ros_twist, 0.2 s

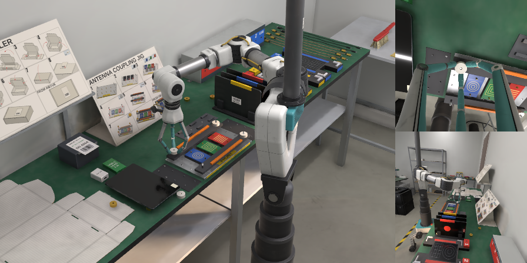R 474 -149 48, 0 0 -100, -51 -86 0, 26, tips 0 -20 199, 16 10 199, -17 10 199. Base. Camera -357 1533 1368, 33 -77 -55, -92 -39 0

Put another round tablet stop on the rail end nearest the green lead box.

twist: {linear: {x: 0.002, y: 0.000, z: -0.024}, angular: {x: 0.00, y: 0.00, z: 0.00}}
gripper: {position: 0.011}
thumb: {thumb_x: 0.000, thumb_y: 0.000, thumb_z: 0.000}
index: {index_x: 0.000, index_y: 0.000, index_z: 0.000}
middle: {middle_x: 0.000, middle_y: 0.000, middle_z: 0.000}
cmd_vel: {linear: {x: 0.000, y: 0.000}, angular: {z: 0.00}}
